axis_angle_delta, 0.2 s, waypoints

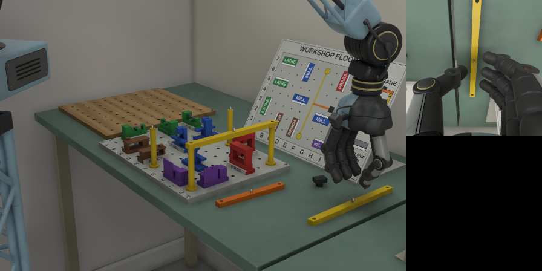R 278 -756 66, 1 2 -100, 61 79 2, 24, tips 0 -25 176, 30 23 179, 0 22 178, -30 22 178. Camera -813 -743 539, 90 26 -35, 28 -96 0

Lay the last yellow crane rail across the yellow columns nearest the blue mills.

position: 0.0 0.0 -3.0; gripper: 2.5; thumb: 0.0 0.0 0.0; index: 0.0 -0.1 0.0; middle: 0.0 0.0 0.0; ring: 0.0 0.0 0.0
